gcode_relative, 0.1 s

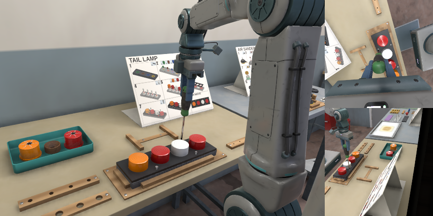R 445 -120 1077, 0 -1 -100, -96 28 0, 31. Base. Camera -117 388 1351, 74 -55 -40, -57 -82 6

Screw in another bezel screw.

G91 G1 X0.1 Y-0.8 Z-0.1 A-0.1 B-0.1 C12.7 S21.4
